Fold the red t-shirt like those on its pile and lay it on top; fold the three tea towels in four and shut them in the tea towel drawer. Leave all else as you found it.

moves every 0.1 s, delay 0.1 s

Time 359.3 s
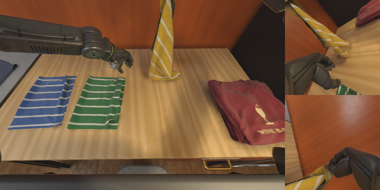C555 R519534382500588548448459575000t513539602i518547605m503545604r489542603l477543592e587533301 L479597353500600509435507424034t513484605i518438605m503438605r489437602l477436592e403530295 E500554

hold
hold
hold
R499496498e499497501 L500496499e501497501
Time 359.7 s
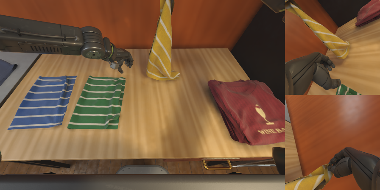C555 R519534382500588548448459575000t513539602i518547605m503545604r489542603l477543592e587533301 L479597353500600509435507424034t513484605i518438605m503438605r489437602l477436592e403530295 E500554

R500490498e499491501 L500490499e501491501
R500482498e499483501 L500482499e501483501
R500474498e498476501 L500474498e501476501
R500467499e497471501 L500467498e500471500
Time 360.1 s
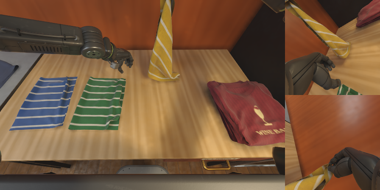C555 R519534382500588548448459575000t513539602i518547605m503545604r489542603l477543592e587534301 L479597353500600509435507424034t513484605i518438605m503438605r489437602l477436592e403531295 E500554

R500464499e497469501 L500465498e501469500
R500466499e497470501 L500467499e501470500
R500469498e498472501 L500469499e501472501
R500471498e498472501 L500471499e501473501
